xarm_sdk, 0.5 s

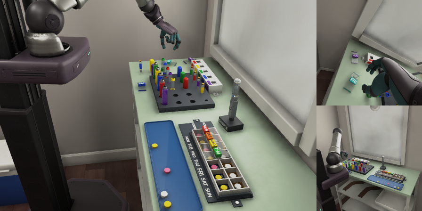R 441 494 105, -1 -1 -100, 99 -14 0, 40, tips 15 19 125, 24 74 125, 6 73 125, -10 40 66, -22 39 60. Base. Camera 494 -868 571, -7 86 -51, 100 8 -1
arm.set_servo_cartesian([441.3, 493.7, 104.6, -179.8, 0.6, 82.0])
arm.set_gripper_position(354)
arm.move_thumb(15.3, 18.9, 124.8)
arm.move_index(23.9, 74.2, 125.4)
arm.move_middle(6.3, 73.5, 124.8)
arm.move_ring(-9.7, 40.0, 65.8)
arm.move_little(-21.5, 38.7, 59.6)
base.move(0.0, 0.0, 0.0)

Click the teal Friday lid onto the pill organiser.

arm.set_servo_cartesian([436.4, 513.2, 39.4, -179.7, 0.1, 81.8])
arm.move_thumb(15.2, 19.1, 124.8)
arm.move_index(23.7, 74.8, 125.4)
arm.move_middle(6.3, 72.8, 124.8)
arm.move_ring(-9.8, 40.6, 65.0)
arm.move_little(-21.4, 38.7, 59.6)
base.move(0.0, 0.1, 0.0)
